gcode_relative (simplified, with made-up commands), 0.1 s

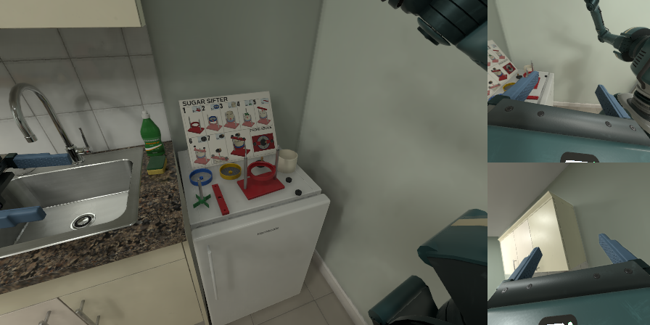R 428 -354 1560, 79 29 54, 36 -93 -4, 110. L 470 114 1227, -18 -98 -10, -98 19 -10, 110. Base. Head -28 35. Camera 107 -41 1440, 73 -38 -57, -46 -89 0

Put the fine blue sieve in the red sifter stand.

T1 G91 G1 X12.8 Y18.1 Z-17.7 A-2.8 B1.2 C4.7 S110.0
